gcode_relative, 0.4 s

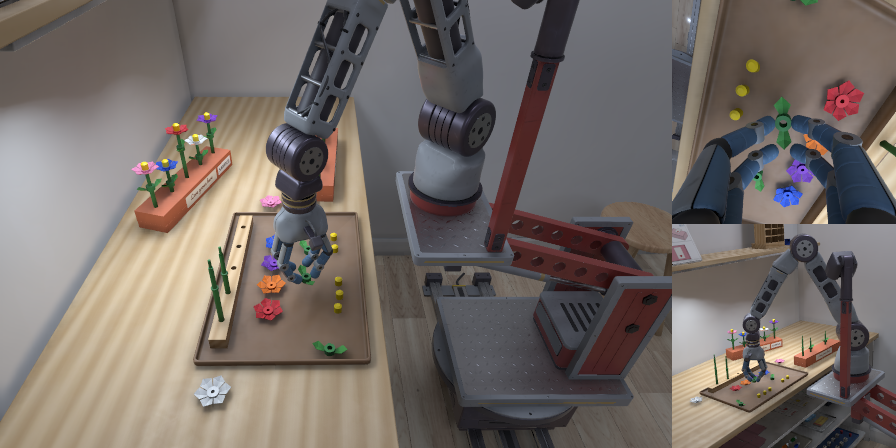R 629 279 59, 0 0 -100, 91 41 0, 16, tips 18 -17 147, 18 16 147, -18 14 146, -18 -14 146. Base. Camera 576 927 658, -1 -80 -60, -100 1 1

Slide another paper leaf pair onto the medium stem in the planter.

G91 G1 X-0.9 Y-76.1 Z45.2 A-0.2 B-0.1 C-6.7 S13.6
